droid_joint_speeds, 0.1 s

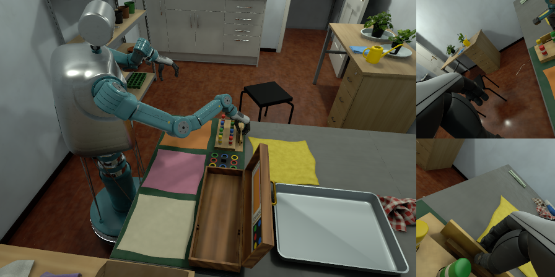R joints 54 9 -29 59 -4 -75 56, 670 -233 39, 0 0 -100, 83 -55 0, 1, tips 15 40 124, 21 55 125, 5 56 125. L joints 50 37 -38 144 32 -114 58, 426 173 227, 9 0 -100, -100 4 -9, 70, tips 15 -4 125, 21 -89 126, 4 -89 125. Torso joints 271. Base. Camera 32 -1121 927, 34 68 -66, 90 -44 0

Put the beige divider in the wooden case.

[0.01, 0.01, 0.01, 0.06, 0.01, -0.06, -0.02, 1.00, 0.000, 0.000, 0.000, 0.000, 0.000, 0.000, 0.000, 0.000, 0.000, 0.00, 0.00, 0.00, 0.00, 0.00, 0.00, 0.00, 0.27, 0.000, 0.000, 0.000, 0.000, 0.000, 0.000, 0.000, 0.000, 0.000, 0.000, 0.000, 0.000, 0.00]
